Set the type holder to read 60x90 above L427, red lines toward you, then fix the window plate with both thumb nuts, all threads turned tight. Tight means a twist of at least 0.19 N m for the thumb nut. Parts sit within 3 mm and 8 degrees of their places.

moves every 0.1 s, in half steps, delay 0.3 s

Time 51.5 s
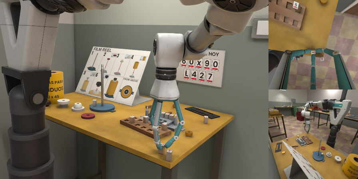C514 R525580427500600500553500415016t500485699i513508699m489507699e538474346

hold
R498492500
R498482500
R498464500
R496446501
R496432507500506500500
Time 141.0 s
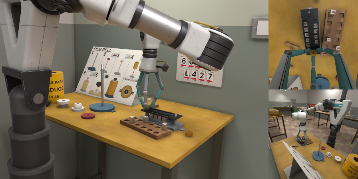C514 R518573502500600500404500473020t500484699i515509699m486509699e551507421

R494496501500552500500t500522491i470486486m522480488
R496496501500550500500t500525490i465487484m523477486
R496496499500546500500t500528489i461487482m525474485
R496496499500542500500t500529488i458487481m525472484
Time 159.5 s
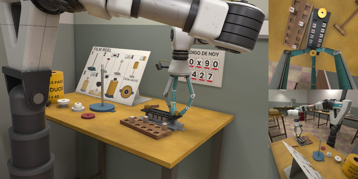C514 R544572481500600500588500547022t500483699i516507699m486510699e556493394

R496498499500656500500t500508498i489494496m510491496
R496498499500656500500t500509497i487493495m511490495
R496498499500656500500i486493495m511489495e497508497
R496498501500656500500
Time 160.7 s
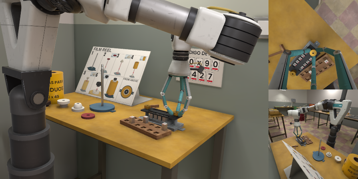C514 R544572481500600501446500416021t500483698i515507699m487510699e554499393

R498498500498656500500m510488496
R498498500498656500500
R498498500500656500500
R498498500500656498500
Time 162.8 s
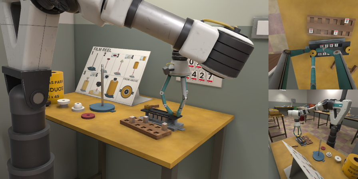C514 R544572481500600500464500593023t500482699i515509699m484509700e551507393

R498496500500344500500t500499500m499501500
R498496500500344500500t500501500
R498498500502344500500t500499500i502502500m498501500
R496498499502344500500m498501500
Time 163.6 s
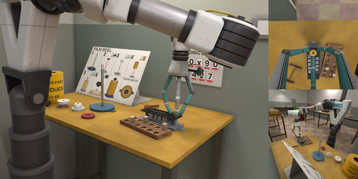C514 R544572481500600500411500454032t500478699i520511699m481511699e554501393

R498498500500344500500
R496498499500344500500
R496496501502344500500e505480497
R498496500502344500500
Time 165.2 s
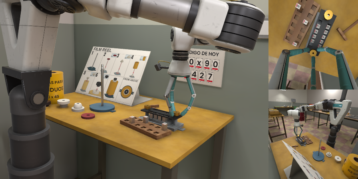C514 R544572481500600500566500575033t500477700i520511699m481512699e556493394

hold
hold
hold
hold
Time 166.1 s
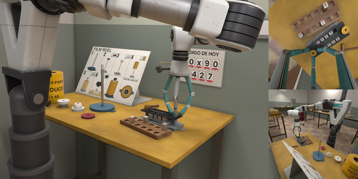C514 R544572481500600500527500596027t500480700i518510699m483510699e556492394

R498498500500562500500t500506498i495497498m505497498
R496498501500596500500t500510497i489495496m510493496
R496498501500624500500t500512496i484494495m513491495
R496496501500644500500
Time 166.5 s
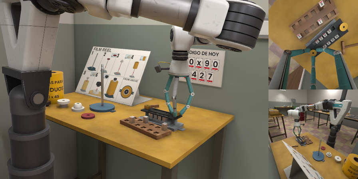C514 R544572481500600500539500592024t500482700i517508700m485509700e556492394

R498496500500652500500i486495495
R498496500500656500500m513490495
R498498499500656500500
R498496499500656500500
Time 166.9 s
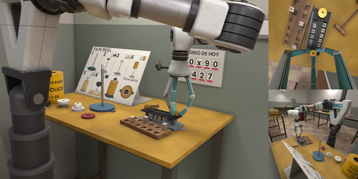C514 R544572481500600500588500547021t500483699i515508699m486509699e556493394

R498498499500656500500
R498496500500656500500
R496498501500656500500
R496498499500656498500i486496496e497506497
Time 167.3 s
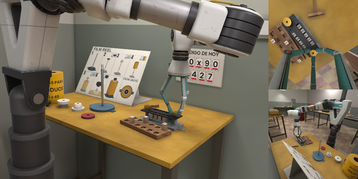C514 R544572481499600500593500462021t500483699i515508699m485509699e555495394

R496496499500658498500
R496496499500658500500
R496498501500656500500
R496498501500656500500
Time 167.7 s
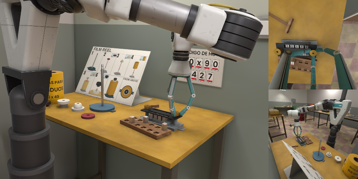C514 R544572481500600500530500405021t500484699i515508699m485509699e555497393

R496498501500656500500
R496498501500656500500t500510497i485496495
R496496501500656500500
R496498501500656500500
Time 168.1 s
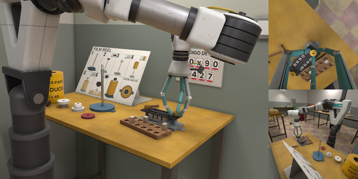C514 R544572481500600500446500416021t500484699i515509699m486509699e554499393

R496496501500656500500
R496498501500656500500e495512497
R496498501500658500500
R496498501500658500500
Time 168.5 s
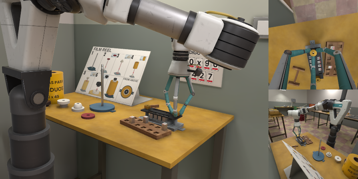C514 R544572481500600500401500488021t500484699i515509699m486509699e553502393

R496498501500654500500
R497498503500640500500
R499496502500620500500
R499496502500582500500
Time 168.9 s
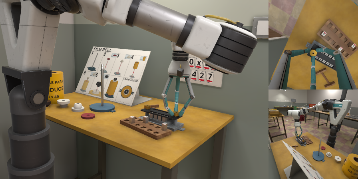C514 R544572481500600500428500569021t500484699i514509699m485508699e552504393

hold
hold
hold
hold
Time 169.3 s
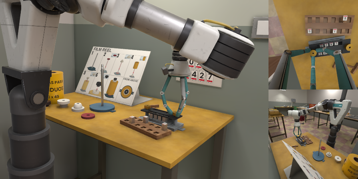C514 R544572481500600500481500598021t500483699i514509699m485508699e551507393

hold
R498498500500466498500t500505499i493498498m507495498
R498498500500430498500t500501500i500500501m500500501
R498496500500392500500t500499500i501500500m499501500
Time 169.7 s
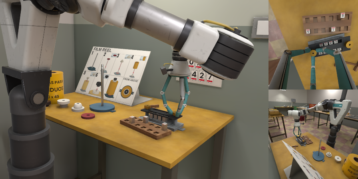C514 R544572481500600500486500599021t500483699i514509699m485508699e551507393

R500498500500366500500t500499500i502500500
R500498500500352500500t500499499i502501499m499502499
R498498500500346500500t500498500i503502500m498502500e509474494
R496498499500344500500t500497500m497502500
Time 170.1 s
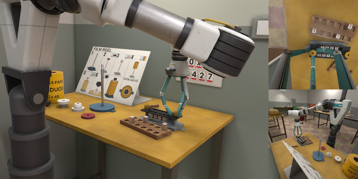C514 R544572481500600500449500586024t500481700i515509699m483508700e552506393

R498496499500344500500
R498498500500344500500i501501500
R498498500500344500500t500499500
R498498500500344500500i501500500
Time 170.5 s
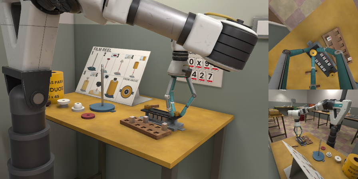C514 R544572481500600500402500517030t500478700i518511699m481511700e553503393

R498496499502344500500i501500500
R498496499502344500500
R498496499500344500500
R496498501500344500500
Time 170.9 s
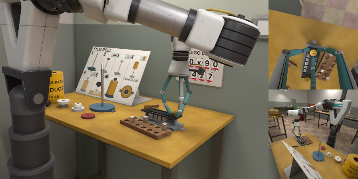C514 R544572481499600500424500435032t500477700i519511699m480511700e554500393

R496498501500344500500
R496498501500344500500
R498498499500344500500
R498498500500344500500
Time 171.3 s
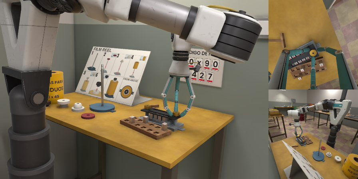C514 R544572481499600500501500400033t500477700i520511699m480511700e555498393

R498498500500344500500e505482497
R498496500500344500500
R496496499500344500500
R496496501500344500500
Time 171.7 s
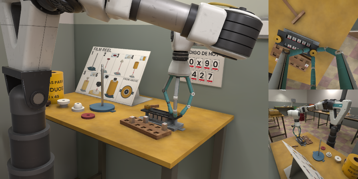C514 R544572481500600499577500437033t500477700i520511699m480511700e555496394

R496498501500344500500
R498498500500344500500
R498498499500346500500
R498498499500358500500
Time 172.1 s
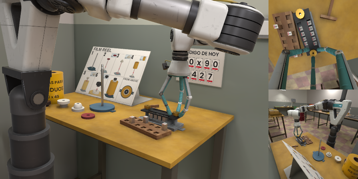C514 R544572481500600499598500519033t500477700i520511699m480511700e556494394

R498496499500380500500
R498498500500418500500
hold
hold
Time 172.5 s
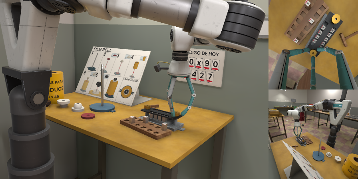C514 R544572481500600500552500586033t500477700i520511699m480511700e556493394

hold
hold
hold
R496496499t500505500i496498500m505498500
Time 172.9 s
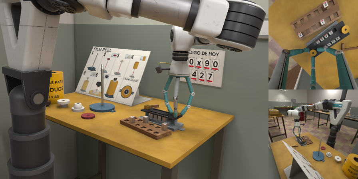C514 R544572481500600500527500596033t500477700i520511699m480511700e556492394

R496496499500502500500
R496496499500508500500t500505500i496498500m505498500
R498496500500516500500t500501500i496498500m504498500
R496498501500536500500t500502499i499499500m502499499
R496498501500562500500t500506498i495497498m506496497
R496498501500596500500t500510497i489495496m511492496e499500496
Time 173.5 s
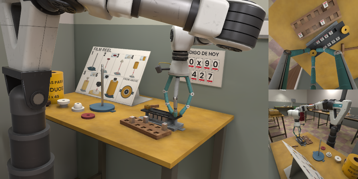C514 R544572481500600500528500596024t500481700i516509699m484509700e556492394

R498498500500626500500t500510497i488495496m512491496
R498496500500644500500t500507498i491497497m509492496
R498498499500652500500
R498498499500654500500i491498497
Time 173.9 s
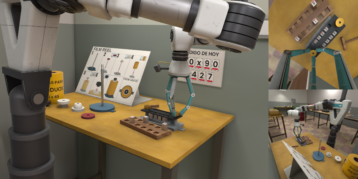C514 R544572481500600500555500583022t500483699i515508699m486510699e556493394

R498498499500656500500m509491496
R498496499500656500500
R496496499500656500500
R496498499500656500500
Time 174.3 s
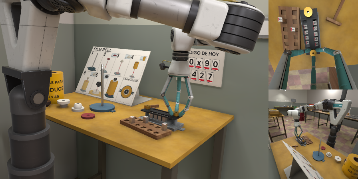C514 R544572481500600500599500516021t500483699i515508699m486510699e556494394

R496498499500656500500i489498497
R496498499498656500500i489499497m508491497e497508497
R496496499498656500500t500508497i488498496m509490496
R496496501500656500500t500509497i487497496m511489495
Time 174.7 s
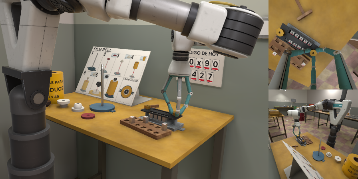C514 R544572481499600500576500434021t500483699i515508699m486509699e555496393

R496498499500656500500t500510497i486496496m513489495
R494496500500656500500
R494496501500656500500
R494498501500656500500
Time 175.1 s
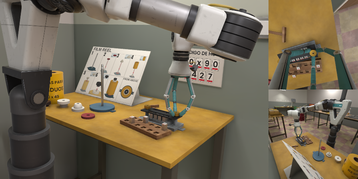C514 R544572481499600500498500400021t500483699i514508699m485509699e555498393

R496496501500656500500
R496498501500656500500
R497496503500656500500e496512499
R497498503500656500500
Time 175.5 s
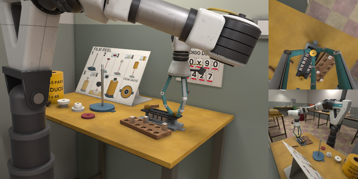C514 R544572481500600501422500438021t500483699i514508699m485509699e554500393

R497498503500656500500
R497498503500658500500
R497496503500654500500
R499498502500642500500
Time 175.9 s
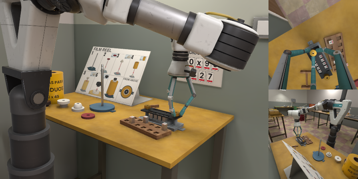C514 R544573481500600501402500520021t500483699i514508699m485509699e553503393

R499498502500620500500
R498498500500582500500
hold
hold
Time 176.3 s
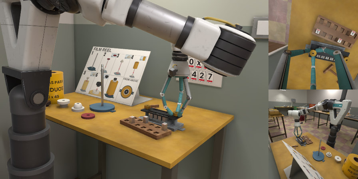C514 R544573481500600500451500587021t500483699i514508699m485509699e552506393

Rt500506498i490500497m509492496
hold
Rm510491496
R498496500500484500500t500503499i495499498m505496498
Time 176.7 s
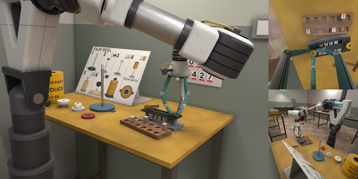C514 R544573481500600500484500599021t500483699i514508699m485509699e551507393

R498496500500454500500t500501500i500499500m501500500
R498496500500420498500t500499500i501500500m500501500e507482496
R500498500500388498500t500499500i502501500m499501500
R498498500500370500500t500498500i502501500m499502500
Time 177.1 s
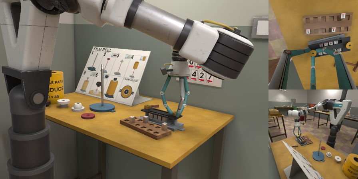C514 R544573481500600500483500599022t500483699i514509699m484508699e551507393

R498498500500360500500t500498500i502501500m498502500
R498496500500356500500i502501500
R496498499500354500500
R496498501500354500500t500499500i502501500m499501500
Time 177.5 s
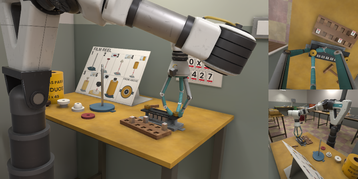C514 R544573481500600500435500576026t500481699i516510699m483510700e552505393

R498498499500354500500
R498498499500356500500t500499500
R498496499500356500500
R496496501500356500500t500499500i501500500
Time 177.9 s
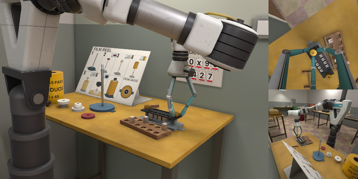C514 R544573481500600500400500505030t500479699i518511699m481511700e553502393

R496498501500354500500
R498498500502354500500e505480497
R498498500502354500500
R498498499500354500500
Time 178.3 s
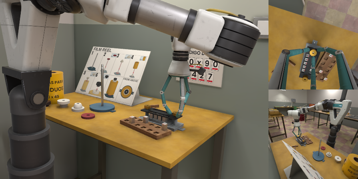C514 R544572481499600500428500431033t500477699i519512699m481512700e554500393

R496496501500354500500
R496496501500354500500
R498498500500356500500
R498498499500356500500
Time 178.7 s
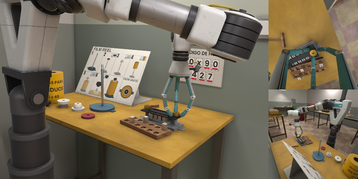C514 R544573481500600500501500400033t500477699i520512699m481512700e555497393

R498498499500356500500
R498498500500362500500
R498496500500376500500
R496498501500406500500
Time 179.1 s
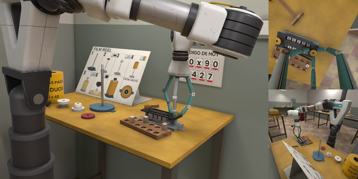C514 R544573481500600500574500432033t500477699i520512699m481512700e555496394

R496498499500442500500
hold
hold
hold
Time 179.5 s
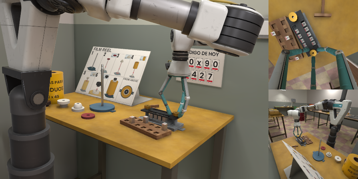C514 R544573481500600499600500497033t500477699i520512699m481512700e556495394

hold
R498496500t500502500i498499500m503498500
R500496500500502500500t500504500i496498500m505497500
R500496500502508500500t500504500
